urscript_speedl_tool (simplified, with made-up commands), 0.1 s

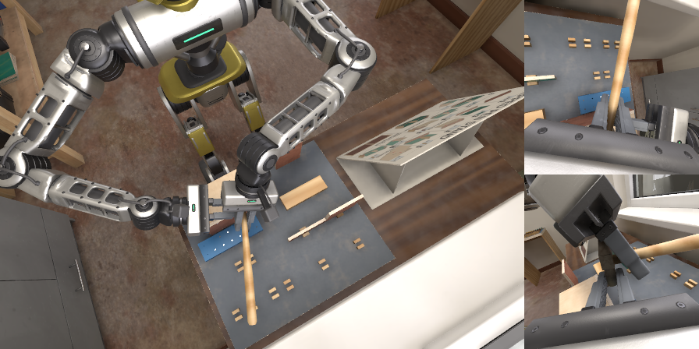R -93 632 147, 95 29 10, 11 1 -99, 17. L -83 624 107, -23 85 -48, -94 -32 -10, 13. Base. Camera 806, -6 94 34, 100 6 0

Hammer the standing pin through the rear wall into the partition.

right: speedl(in_tool([0.000, 0.000, 0.000, 0.00, 0.00, 0.00]), a=5)
right: rq_move(255)
left: speedl(in_tool([-0.001, -0.001, 0.005, 0.00, 0.00, 0.00]), a=5)
left: rq_move(203)
set_base([0.000, 0.000, 0.00])
